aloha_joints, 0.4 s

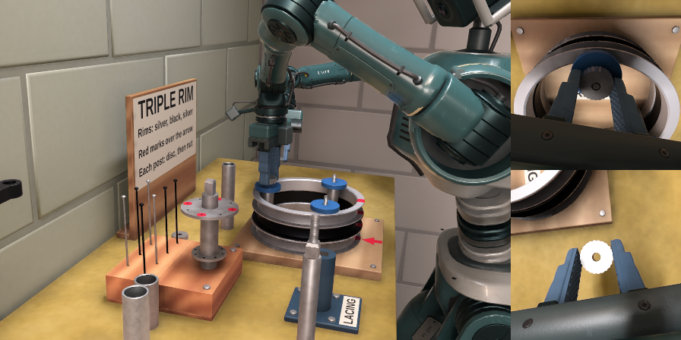R joints 98 61 -102 107 -63 66 -57, 429 -186 129, -5 50 -87, 99 11 0, 34. L joints 122 9 -122 100 -58 64 60, 402 8 135, -3 2 -100, -23 -97 -1, 33. Torso joints 447. Base. Camera 176 1013 456, 24 -93 -29, -96 -26 4
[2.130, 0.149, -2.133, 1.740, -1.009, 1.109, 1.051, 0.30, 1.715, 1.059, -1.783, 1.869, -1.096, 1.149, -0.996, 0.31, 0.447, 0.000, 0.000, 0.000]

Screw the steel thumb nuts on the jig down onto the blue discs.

[2.032, 0.202, -2.023, 1.739, -1.125, 1.196, 0.278, 0.00, 1.715, 1.059, -1.783, 1.867, -1.095, 1.150, -0.997, 0.00, 0.447, 0.000, 0.000, 0.000]
